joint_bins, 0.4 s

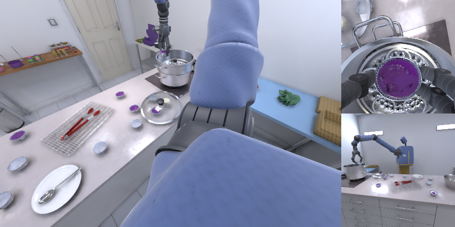R joints -16 127 -12 78 -68 40 125, 580 -907 321, -1 0 -100, 80 -60 -1, 64, tips 0 -46 177, 15 42 178, -15 41 178. Torso joints 750. Base. Head -62 48. Camera 91 -79 664, 31 -59 -75, -88 -47 0

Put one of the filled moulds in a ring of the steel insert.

126 125 128 127 130 126 127 83 128 128 128 128 128 128 128 128 128 128 128 128 128 128 128
